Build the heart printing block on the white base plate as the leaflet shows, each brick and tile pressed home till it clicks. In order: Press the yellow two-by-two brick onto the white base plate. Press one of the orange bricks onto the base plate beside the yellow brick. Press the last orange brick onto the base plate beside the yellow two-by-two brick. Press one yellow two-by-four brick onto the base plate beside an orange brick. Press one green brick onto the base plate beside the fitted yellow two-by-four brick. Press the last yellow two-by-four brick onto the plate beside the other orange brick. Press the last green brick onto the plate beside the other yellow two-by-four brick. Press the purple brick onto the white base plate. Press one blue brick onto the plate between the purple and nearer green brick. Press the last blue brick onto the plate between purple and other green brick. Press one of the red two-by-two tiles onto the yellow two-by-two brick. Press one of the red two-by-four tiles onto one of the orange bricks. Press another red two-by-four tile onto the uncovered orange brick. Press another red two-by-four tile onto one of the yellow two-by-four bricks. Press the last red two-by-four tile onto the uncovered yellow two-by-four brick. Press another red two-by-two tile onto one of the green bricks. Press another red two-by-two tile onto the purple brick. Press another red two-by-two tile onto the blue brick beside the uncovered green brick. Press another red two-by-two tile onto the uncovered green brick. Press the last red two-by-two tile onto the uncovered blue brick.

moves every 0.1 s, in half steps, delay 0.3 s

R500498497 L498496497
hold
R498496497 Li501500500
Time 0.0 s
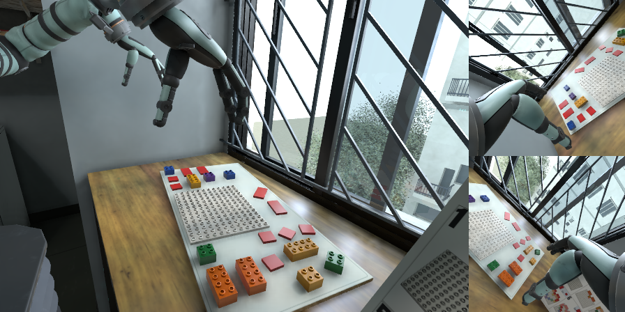C519 R494513326500600500588500547080t513490603i518589604m503590605e513457252 L445508418500600500412500453081t513510603i518411604m503411605e357495416

R498496497 Lm501500500
Li502500500m502500500
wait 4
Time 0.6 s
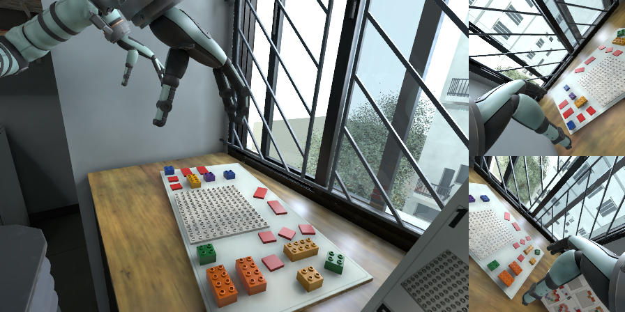C519 R494513326500600500588500547080t513490603i518589604m503590605e513457252 L445508418500600499412500453081t513510603i520411604m505411605e357496416

R499496496 Li500501500
R508490491 Lt500494501i500509501m500506500
R518482484 Lt500489501i500514501m500512500
R532470473 Lt500488501i500513500m500512500
R546460465 Lt500488500i500512500m500512500
R557452456 Lt500489500i500505500m500512500
R563446451 Lt500495500i500505500m500505500
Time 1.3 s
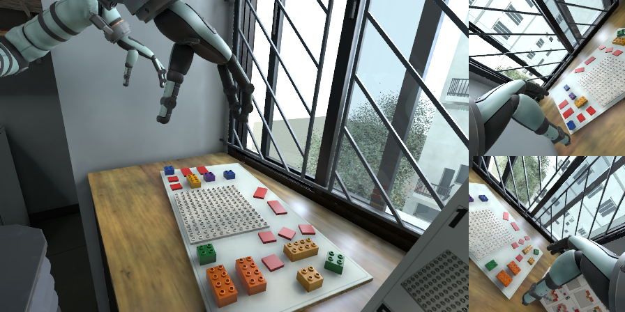C519 R496511324500600500588500547080t513490603i518589604m503590605e513457249 L445508418500600499412500453073t513505604i520420605m505417605e357496416

R565442453 Lt500495500m500505500
R563444454 Lm500502500
R557450456 Lt501485498i500507499m500508498
R551456461 Lt500499500i500501500m500501500
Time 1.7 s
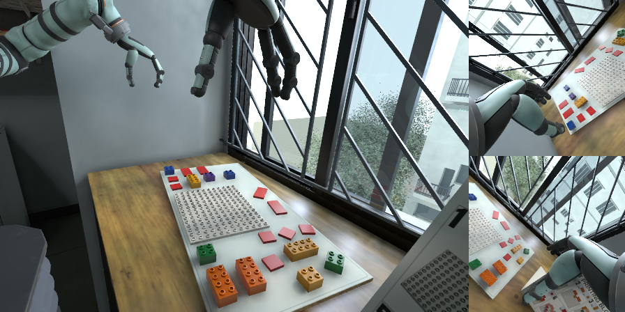C519 R510500314500600500588500547080t513490603i518589604m503590605e511457229 L445508417500600499412500453048t513492605i520431605m505430605e357496416

R538466471 Li500499500
R523478480
R510488490
hold
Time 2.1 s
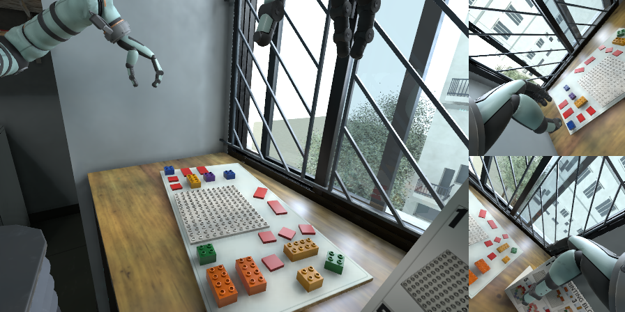C519 R522490306499600500588501547080t513490603i518589604m503590605e508457220 L445508417500600499412500453037t513485604i520435605m505435605e357496416

hold
hold
hold
hold
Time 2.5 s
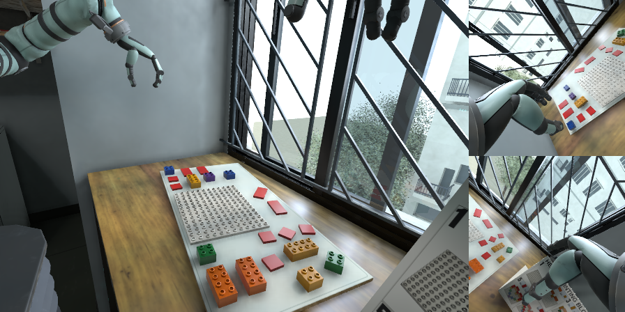C519 R524488304500600500588500547080t513490603i518589604m503590605e508457219 L445508417500600499412500453043t513488605i520433605m505433605e357496416

R498496494 L499494496
R498494494 L498494494
hold
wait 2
R499498498 L499496498 E495500
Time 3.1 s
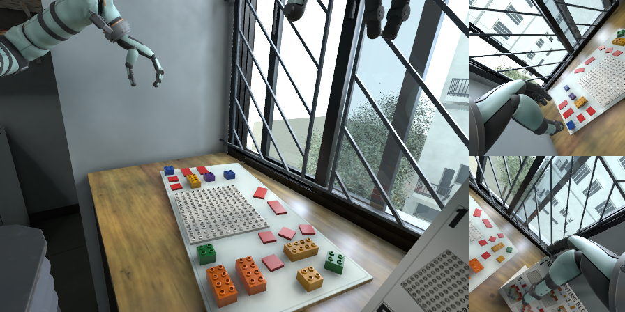C519 R524488304500600500588500547080t513490603i518589604m503590605e507457219 L445508417500600500412500453043t513489605i520433605m505433605e357495416

E474500
E442499
E411499
E393498
E393498
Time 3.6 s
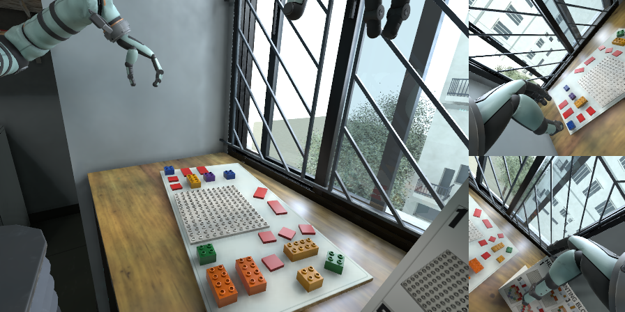C519 R524488304500600500588500547080t513490603i518589604m503590605e508457219 L445508417500600499412500453043t513489605i520433605m505433605e357495416

E412499
E445499
hold
hold
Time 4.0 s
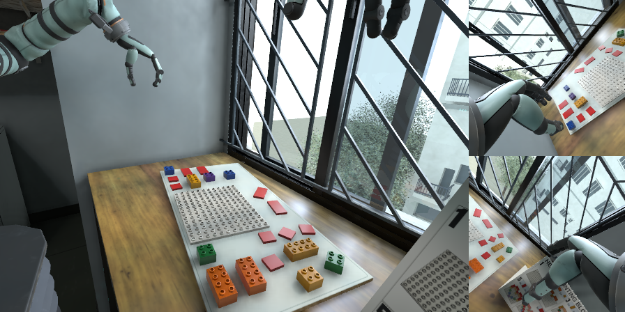C519 R524488304500600500588500547080t513490603i518589604m503590605e508457219 L445508417500600499412500453043t513489605i520433605m505433605e357495416

hold
hold
hold
hold
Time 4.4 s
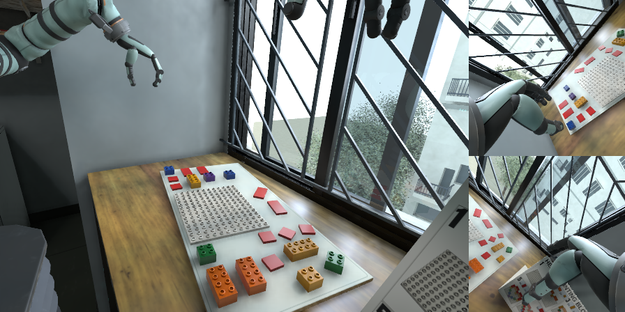C519 R524488304500600500588500547080t513490603i518589604m503590605e508457219 L445508417500600499412500453043t513489605i520433605m505433605e357495416

hold
L499500504499498498500
L501506517493492494500e501520502
L505518533486484490500e503538503
L509534548477476487500e509566505
L520554558469470485500e526588505
L537576557463468483500e541604502
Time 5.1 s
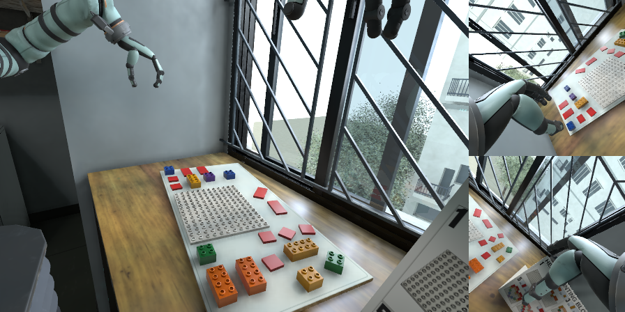C519 R524488304500600500588500547080t513490603i518589604m503590605e507457219 L445509419503600497413501450043t513489605i520433605m505433605e357498416

L558604542458468486500e561618497
L589628518455470491500e588624491
L623642480453478497500e617622478
L657644436462490503500e647610462
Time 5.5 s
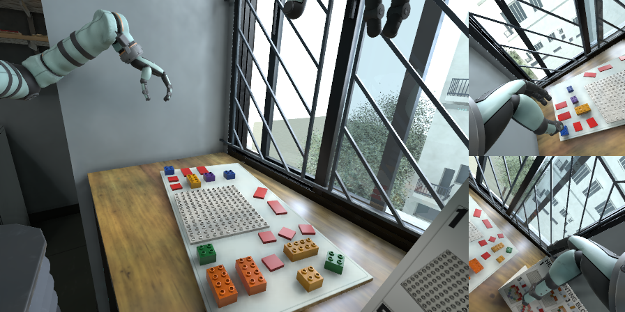C519 R524488304500600500588500547080t513490603i518589604m503590605e508457219 L452524432518594472427494432043t513489605i520433605m505433605e366522416

L682630391481504509500e672588446
L693606348498516514500e685562429
L689576310514526515500e690532414
L674540284528534512500e679504401
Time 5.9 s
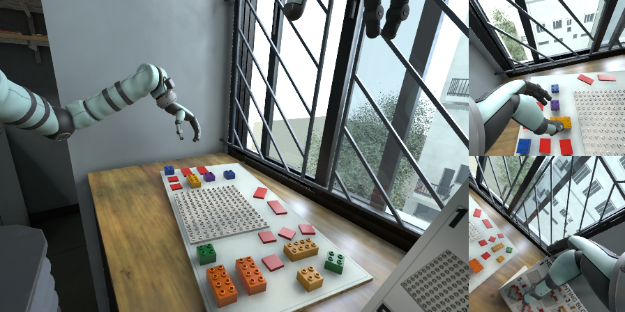C519 R524487304500600500588500547080t513490603i518589604m503590605e507457219 L482555423522581446436470429043t513489605i520433605m505433605e397545409

L647510276538538507500e661482391
L616488282544538500500
L585472302548534493500
L560462330547530489500
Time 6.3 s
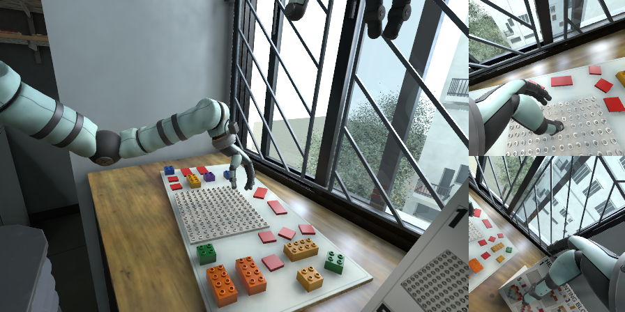C519 R525488304500600500588500547080t513490603i518589604m503590605e507457219 L517570388502587451427468440043t513489605i520433605m505433605e427548395

L540462366539524488500
L522468402530518490500
L512478439519512491500
L504486472508506494500
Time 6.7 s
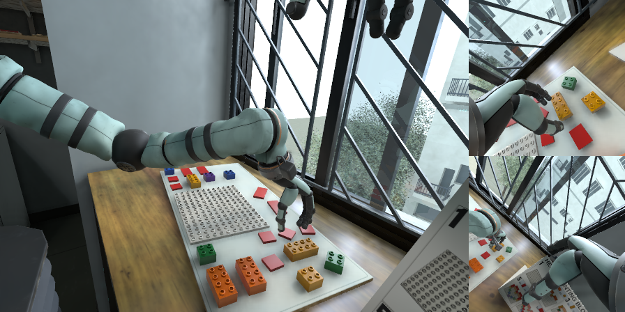C519 R524488303500600500588500547080t513490603i518589604m503590605e507457219 L539566342496599487411490455043t513489605i520433605m505433605e455538367

hold
hold
hold
hold
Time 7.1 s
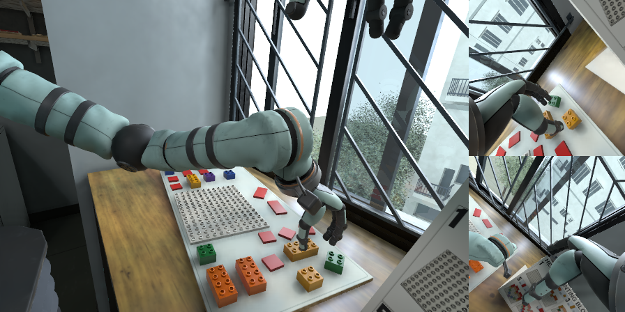C519 R524488303500600500588500547080t513490603i518589604m503590605e507457219 L542562331500600500408500461043t513489605i520433605m505433605e458535361

hold
hold
L494498505
hold
hold
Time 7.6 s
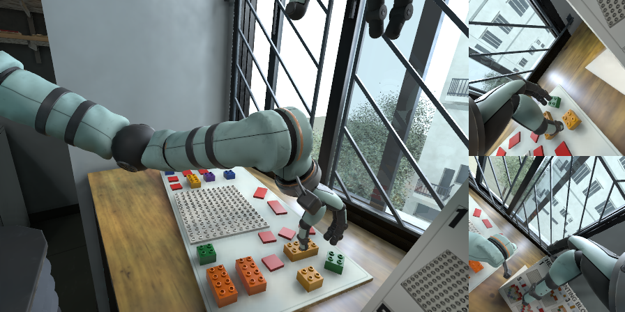C519 R524488303500600500588500547080t513490603i518589604m503590605e507457219 L542562331500600500408500461043t513489605i520433605m505433605e458535361

hold
L498514501
L498534501
L498540501
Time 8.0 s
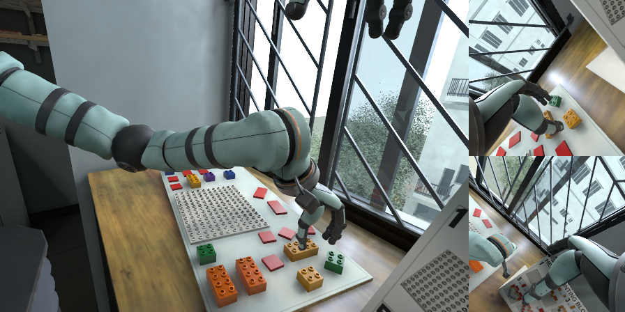C519 R524488303500600500588500547080t513490603i518589604m503590605e507457219 L541562332500600500408500461043t513489605i520433605m505433605e457536362

L497538503
L497530503
L498520501
L498510499
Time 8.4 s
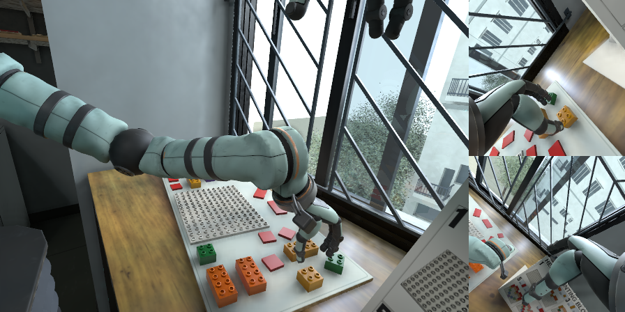C519 R524488303500600500588500547080t513490603i518589604m503590605e507457219 L542570332500600500408500461043t513489605i520433605m505433605e456538362

L498502499
L496498501
hold
hold
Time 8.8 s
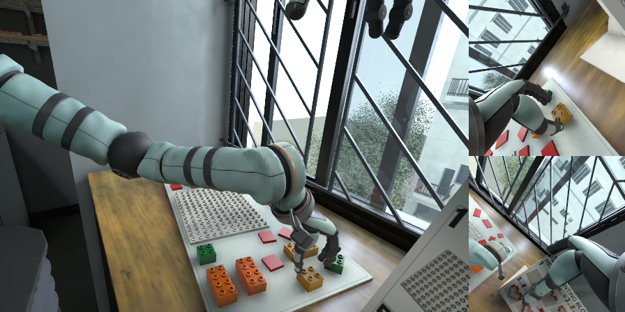C519 R524488303500600500588500547080t513490603i518589604m503590605e507457219 L542575332500600500408500461043t513489605i520433605m505433605e455539361

hold
L498510499500496500500
L498522499502494501500t500497500i500502500m500503500e504496493
L498522499t500495500i500505500m500505500
L498516499501498498500t500495500m500505500
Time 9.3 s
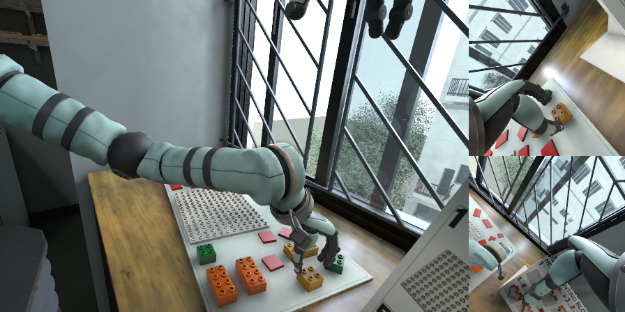C519 R524488303500600500588500547080t513490603i518589604m503590605e507457219 L542575332500600500408500461043t513489605i520433605m505433605e455539361

L498508501t500495500i500504500m500505500
Lt500499500i500499500m500501500
Lt500491499i500504500m500504499
Lt501479494i499510498m500510496
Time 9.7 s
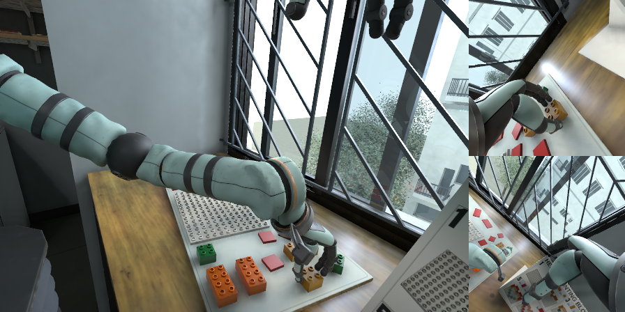C519 R525488303500600500588500547080t513490603i518589604m503590605e507457219 L542580332500600501409500458034t513484605i520438605m505438605e455540360

Lt503470489i498516496m499515494
Lt502475491i499513497m499513495
Lt502479493m500513496
Lt501483495i499510498m500510497
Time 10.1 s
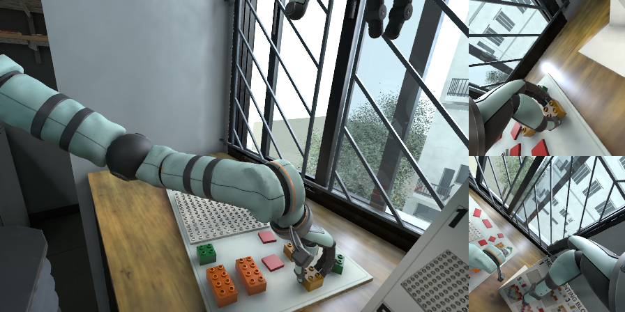C519 R524488303500600500588500547080t513490603i518589604m503590605e507457219 L542580332500600501409501458027t513480604i520440605m505440605e455540360

Lt501488497i499507499m500508499
Lt501491498i499505499m500506499
Lt500494499i500504499m500504499
Lt500496499i500503499m500503499
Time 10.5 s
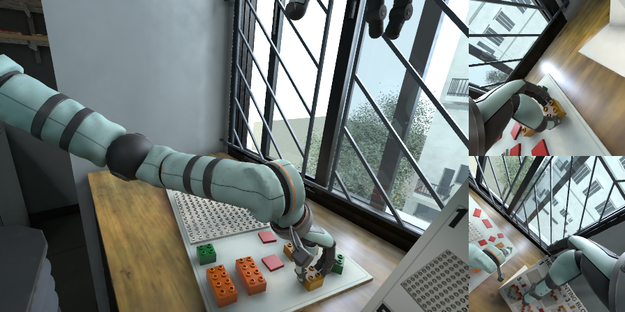C519 R524488303500600500588500547080t513490603i518589604m503590605e507457219 L542580332500600501409501458026t513479604i520441605m506441605e455540360

L498494501t500497499i500501500m500502499
L496474501t500498499
L494454507t500494499i500502500m500503499
L479456536500502500500t501483496i499508498m499508497
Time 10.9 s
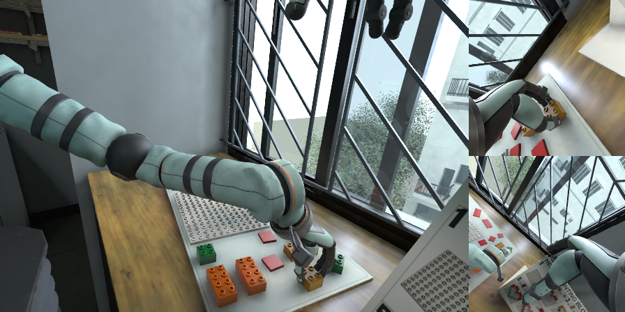C519 R524488303500600500588500547080t513490603i518589604m503590605e507457219 L542580332500600501409500458028t513481604i520441605m506441605e455540360

L461470568t503472490i499513496m499514495
L452484586500504500500t503467487i498516495m499517494e460522574
L448492591499504502500i498516495e453518576
L448496591499504502500m499517493e449516573
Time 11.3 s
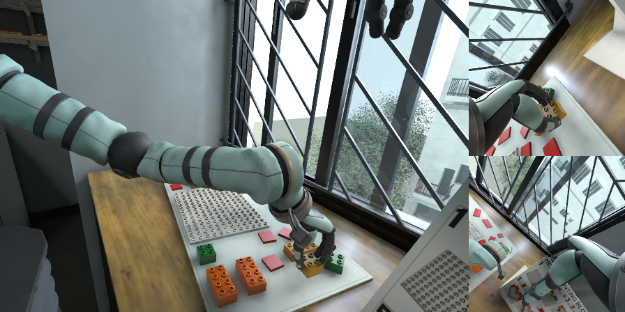C519 R525488303500600500588500547080t513490603i518589604m503590605e507457219 L540573335500600501409501458027t513481604i520441605m505441605e454540364

L450498592i499517495e446512570
L450498592500504500500
L450498592500504500500
L448498593501504502500
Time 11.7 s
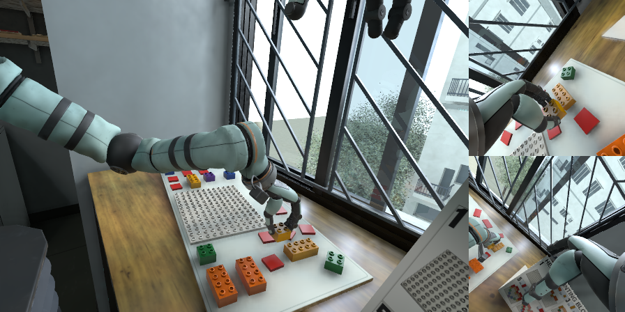C519 R524488303500600500588500547080t513490603i518589604m503590605e507457218 L528571357501600500408501461025t513480604i519441605m504442605e440546384

L448498591499504502500
L452500584
L459502576500502500500
L468510559502504501500
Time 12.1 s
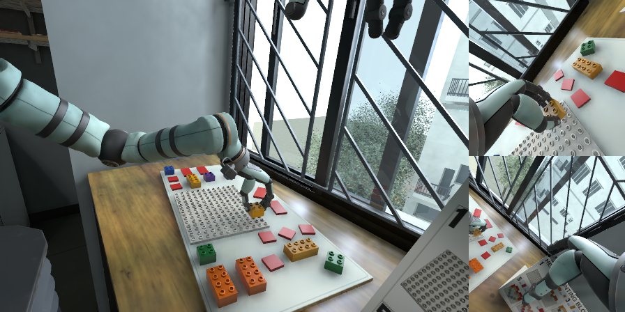C519 R524488303500600500588500547080t513490603i518589604m503590605e507457218 L519572375501600500407501464025t513480604i521442605m504442605e430547394

L476520541
L486524521
L494522507
L498512499
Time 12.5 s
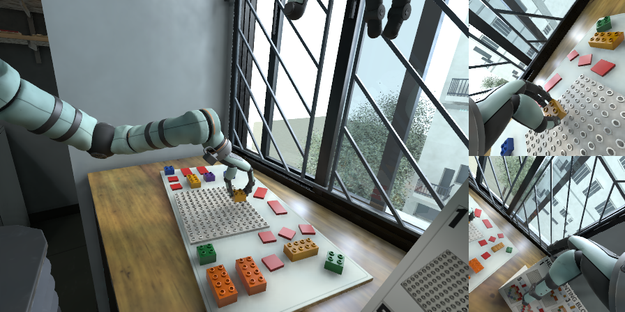C519 R524488304500600500588500547080t513490603i518589604m503590605e507457218 L510573391501600500406501466025t513480604i521442605m504442605e417545403

hold
hold
hold
hold
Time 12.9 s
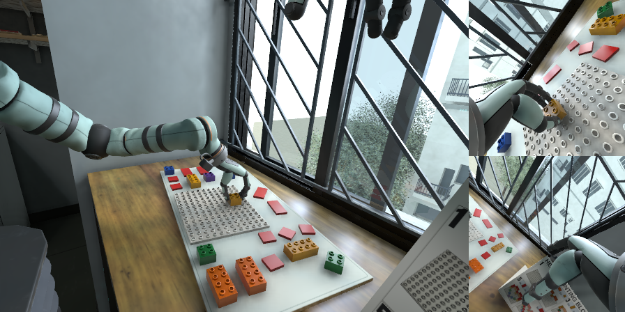C519 R524488304500600500588500547080t513490603i518589604m503590605e507457219 L509578394500600501406501466025t513480604i521442605m504442605e415547403

L499500496500498500500
L500500494500496500500
L498500493
L498500493
L498500493
L498502493
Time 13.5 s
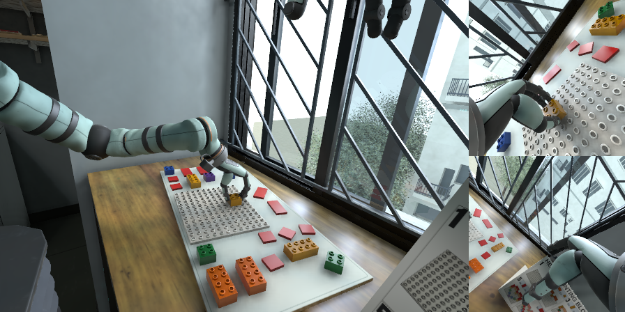C519 R524488304500600500588500547080t513490603i518589604m503590605e507457219 L509578393501600500406501465025t513480604i521442605m504442605e415547403

L497504495
L497508497t504467486i497516495m501516494
L499512498
L498514499
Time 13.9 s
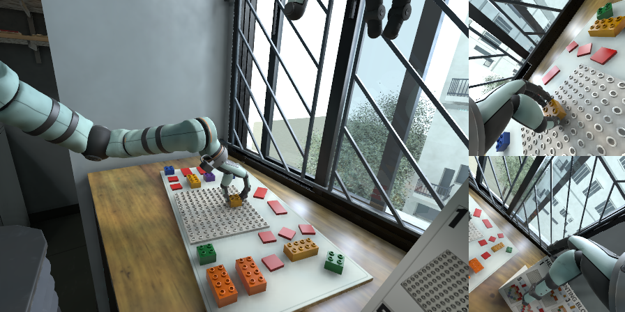C519 R524488303500600500588500547080t513490603i518589604m503590605e507457219 L509578392500600500406501465025t512480604i521442605m504442605e415547402

L498514499
L499516498
L499516498
hold
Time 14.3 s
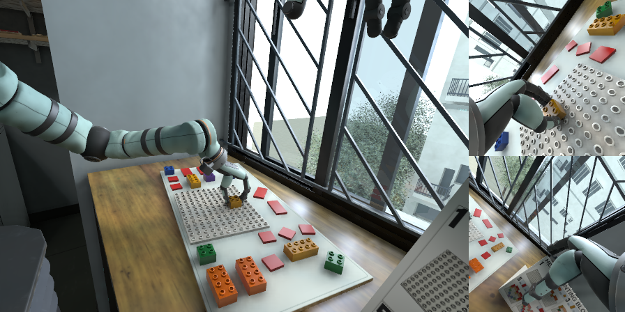C519 R524487303500600500588500547080t513490603i518589604m503590605e508457219 L509579392501600501407501465025t513480604i519442605m506442605e415548402

hold
L499506498t502482495i500508498m499508497
L499496498t500499500i500500501m500501500
L499496498t500501500i500499500m500499500
L499496498t500501500i500499500m500499500
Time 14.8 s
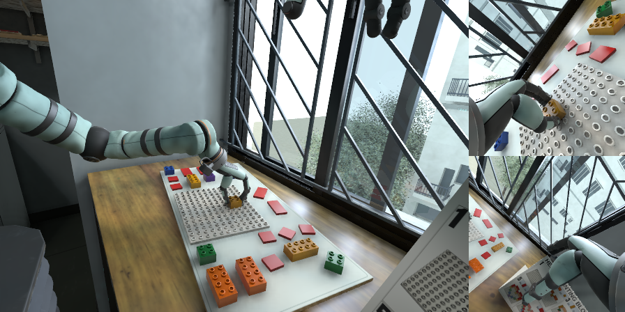C519 R524488303500600500588500547080t513490603i518589604m503590605e508457219 L509579392501600501407501464025t513480604i519442605m506442605e415548402

L496494499t500501500i500498500m500498500
L496490499i500499500
L498472499t501507500i500493500m500493500
L498456493i500492500m500493500
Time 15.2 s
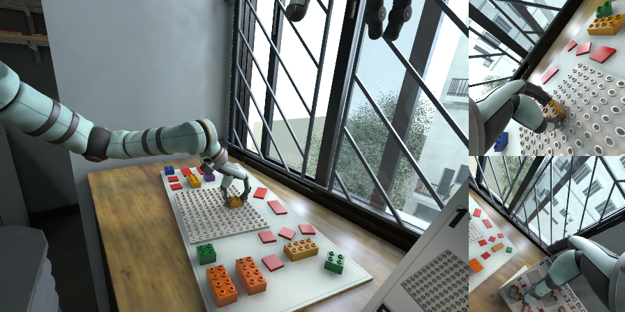C519 R525488304500600500588500547080t513490603i518589604m503590605e507457219 L509579392500600500406500465030t512483604i519440605m506440605e415548402

L496458465t500505500i500494500m500495500
L494466436500498500500t500501500i500499500
L492480414m499500500e528508477
L491492403499498502500
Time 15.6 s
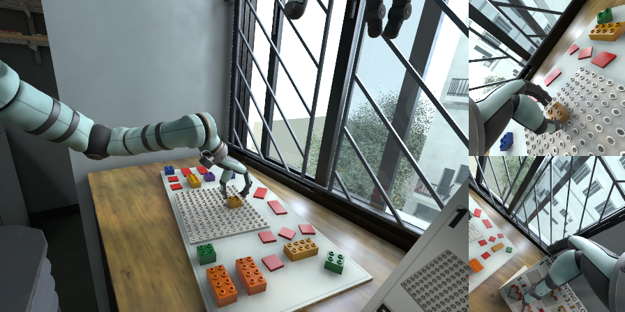C519 R524487303500600500588500547080t513490603i518589604m503590605e507457218 L508574392500600500406501465041t513488604i520434605m506434605e416546403

L489496403
L489498403500498500500
L489498403500496500500
L489496403
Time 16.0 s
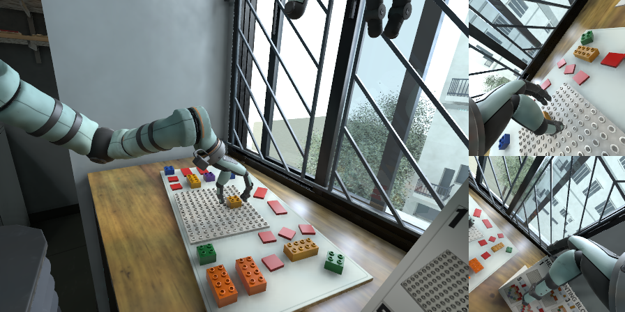C519 R524487303500600500588500547080t513490603i518589604m503590605e507457218 L507570375500600501407500463043t513489604i520433605m505433605e421548398

L489496403
L490498405500498500500
L490500414e526516441
L491502424498498499500e525502457
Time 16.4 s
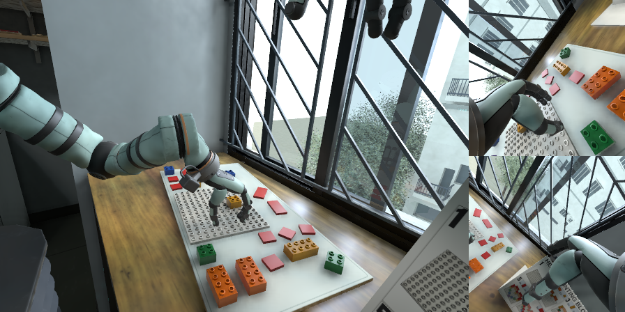C519 R524488303500600500588500547080t513490603i518589604m503590605e507457219 L505570353500600501408500461043t513489604i520433605m505433605e428554386

L491508439e523494478
L493512454e517494484
L495516476500500500500e507498492
L497518491
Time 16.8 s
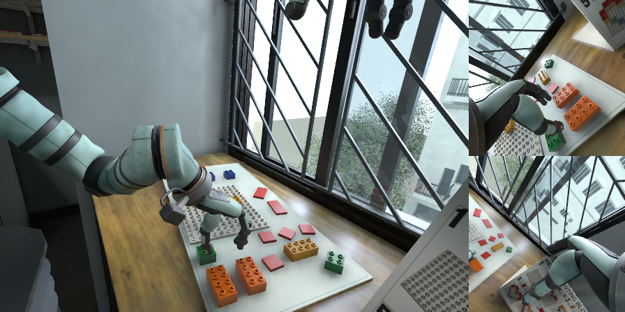C519 R524488303500600500588500547080t513490603i518589604m503590605e507457219 L503570332500600500408500460043t513489604i520433605m505433605e435557373

L496512499
L498502501
hold
hold
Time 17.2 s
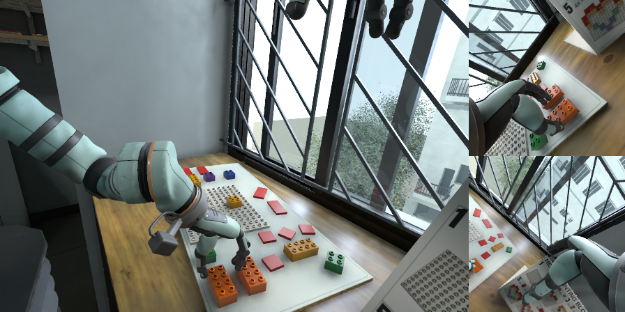C519 R524488303500600500588500547080t513490603i518589604m503590605e507457219 L502574327500600501408500460043t513489604i520433605m505433605e436557371

L498494501500514500500
L498492501500530500500
L498490501500534500500
L499490502500534500500
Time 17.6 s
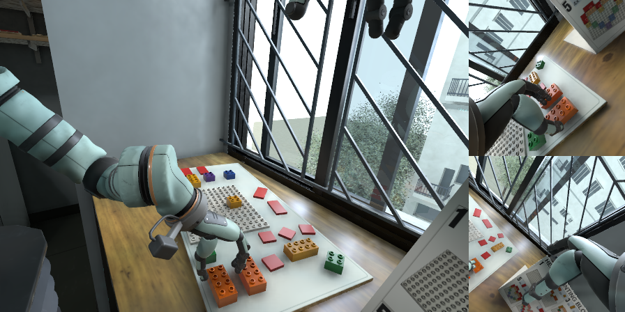C519 R524488303500600500588500547080t513490603i518589604m503590605e507457219 L502575327500600500408500461043t513489604i520433605m505433605e435557372

L500490500498536499500
L501490498498536499500
L502492499500534500500
L502492499500534500500
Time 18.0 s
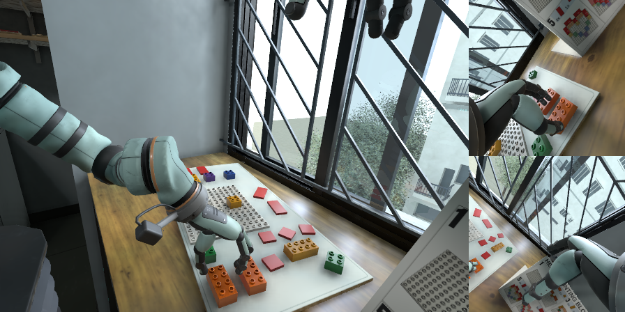C519 R524488303500600500588500547080t513490603i518589604m503590605e507457219 L503573327500600501401500490043t513489604i520433605m505433605e436551382

L502492499498534501500
L504494501498534499500
L504494499500536500500
L504496499500536500500
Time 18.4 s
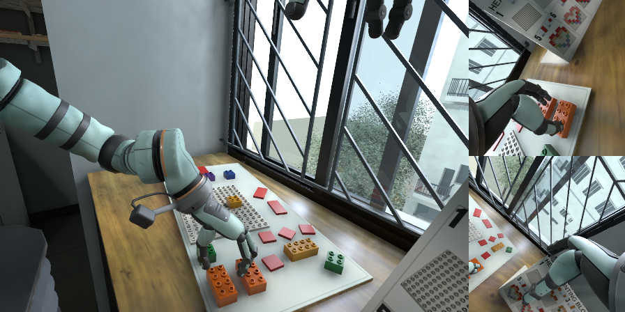C519 R524488303500600500588500547080t513490603i518589604m503590605e507457219 L504572327500600500401500517043t513489604i520433605m505433605e436547387

L505496497498534499500
L505496497498534499500
L504498499500534500500
L502498499500534500500
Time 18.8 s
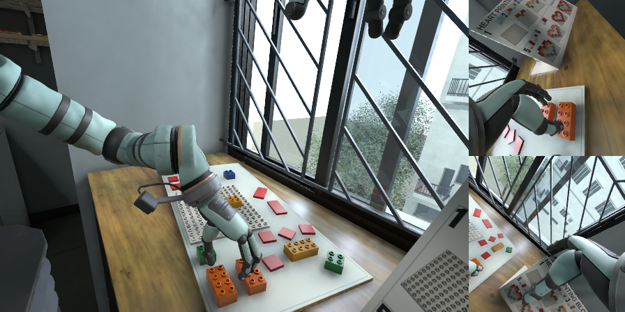C519 R524488303500600500588500547080t513490603i518589604m503590605e507457219 L505572326500600500410500543043t513489604i520433605m505433605e436544391

L503498497500534500500
L505500497500536500500
L502502499498536499500
L502502499498534499500
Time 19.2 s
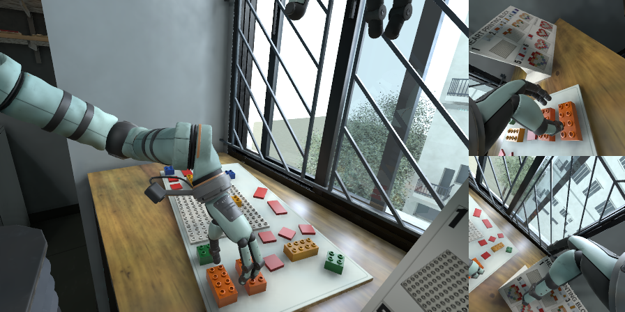C519 R524488303500600500588500547080t513490603i518589604m503590605e507457218 L506572326501600500422500562043t513489604i520433605m505433605e437541392

L502502499500534500500
L501502498500534500500
L498504499500528500500
L500506500500522500500
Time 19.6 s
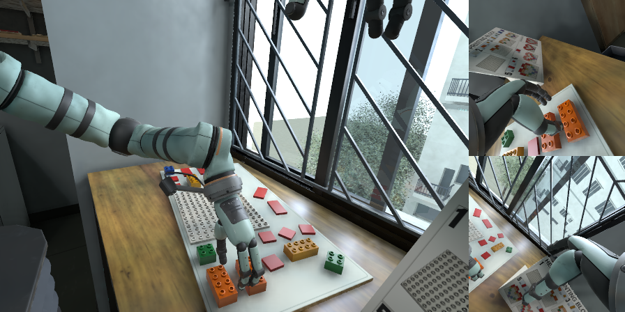C519 R524488303500600500588500547080t513490603i518589604m503590605e507457218 L508573325501600500441501581043t513489604i520433605m505433605e439539392

L500504500500512500500
L498502501
hold
hold
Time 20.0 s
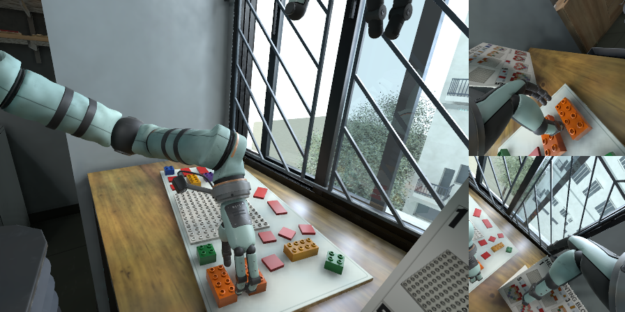C519 R524488303500600500588500547080t513490603i518589604m503590605e507457218 L508575325500600500459501591043t513489604i520433605m505433605e442538390

hold
L498494499500486500500
L498490499500470500500
L496490501500466500500
L496490501500466500500
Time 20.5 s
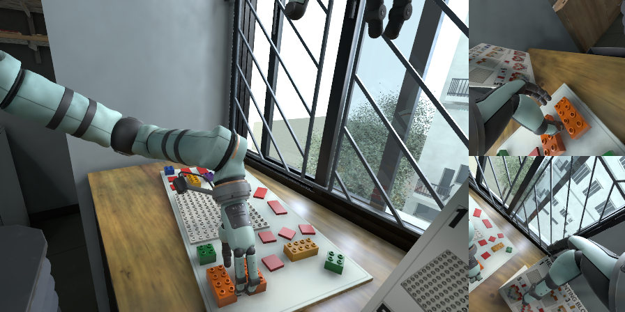C519 R524488303500600500588500547080t513490603i518589604m503590605e507457218 L508575325500600500459501591043t513489604i520433605m505433605e442538390

L496490501500464500500
L496492501500464500500
L493492502500466500500
L493492502500466500500
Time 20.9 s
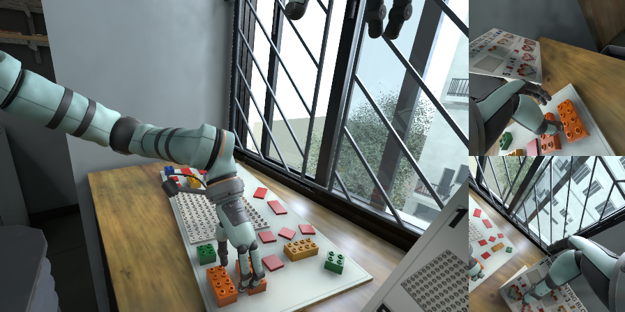C519 R524488303500600500588500547080t513490603i518589604m503590605e507457218 L508574325500600500438500579043t513489604i520433605m505433605e440539392

L493492502501464498500
L493494502501464498500
L491494502500466500500
L491496502502466501500
